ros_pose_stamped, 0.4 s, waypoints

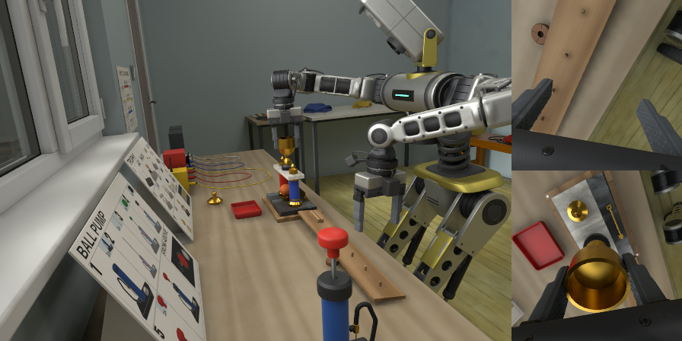R 459 -115 222, 0 0 -100, -98 18 1, 58. L 361 315 100, 7 -2 -100, -97 -23 -6, 97. Base. Camera 767 1084 463, -16 -95 -25, -98 18 -8
right_pose: {position: {x: 0.4587, y: -0.1149, z: 0.2220}, orientation: {x: 0.638, y: -0.770, z: -0.003, w: 0.000}}
right_gripper: {position: 0.0576}
left_pose: {position: {x: 0.3614, y: 0.3147, z: 0.0997}, orientation: {x: -0.784, y: 0.620, z: -0.032, w: 0.014}}
left_gripper: {position: 0.0968}
base: {forward: 0.0000, left: 0.0000, turn_left: 0.000}

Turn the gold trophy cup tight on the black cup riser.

right_pose: {position: {x: 0.4587, y: -0.1149, z: 0.2220}, orientation: {x: 0.640, y: -0.768, z: -0.004, w: -0.003}}
right_gripper: {position: 0.0676}
left_pose: {position: {x: 0.3613, y: 0.3147, z: 0.1000}, orientation: {x: -0.784, y: 0.620, z: -0.034, w: 0.011}}
